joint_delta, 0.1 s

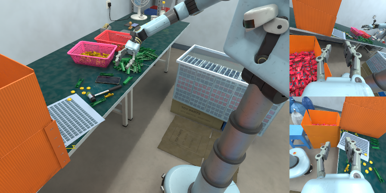R joints -24 62 79 -30 52 -122, 390 -467 261, 63 68 -38, 77 -61 20, 45. L joints -5 34 79 -56 68 -83, 427 281 256, 46 -88 -12, -82 -47 33, 40. Torso joints 618. Camera 576 346 744, -28 -72 -64, -94 33 5

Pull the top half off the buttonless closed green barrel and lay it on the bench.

R503513503377505602500 L513460511447526547500
